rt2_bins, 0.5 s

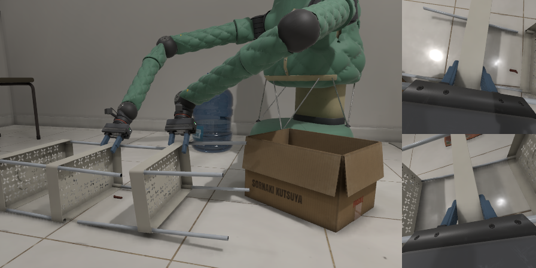R 988 -93 181, 57 51 -64, 67 -75 -1, 46. L 783 131 200, 39 43 -81, 65 -75 -9, 46. Camera 1219 1094 461, -48 -86 -19, -87 49 -1

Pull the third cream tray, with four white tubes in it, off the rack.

0 128 129 128 128 128 128 79 128 153 139 123 120 124 172
